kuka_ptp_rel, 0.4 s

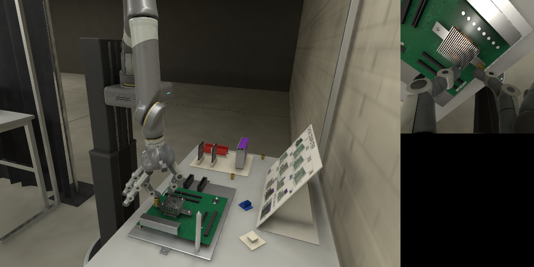R joints 54 44 1 125 27 15 56, 338 -306 92, 10 8 -99, -79 -60 -13, 24, tips 0 -26 176, 30 125 157, 0 21 178, -30 124 157. Torso joints 956. Base. Camera 673 -950 566, -29 89 -34, 95 32 3

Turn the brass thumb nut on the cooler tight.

PTP_REL {A1 -1.63, A2 -0.44, A3 -1.17, A4 1.94, A5 27.24, A6 -7.87, A7 24.99}
GRIP(44.6)
SET_middle({middle_x 0.0, middle_y 2.4, middle_z 0.3})
